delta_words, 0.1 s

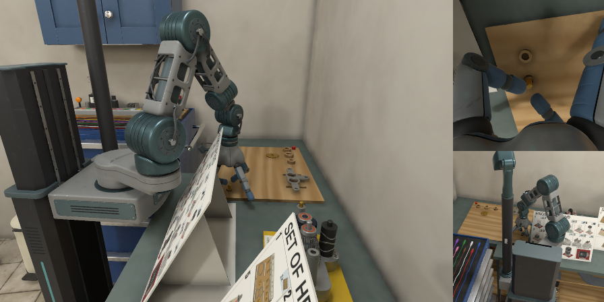R 8 463 860, 0 100 0, 83 0 55, 16, tips 0 -17 127, 124 0 138, 0 18 128, -124 0 138. Base. Camera 1292, 0 36 93, 100 0 0

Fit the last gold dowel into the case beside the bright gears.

R down 9 tipaway 0 open 1t500500500i500500500m500499499r500500500
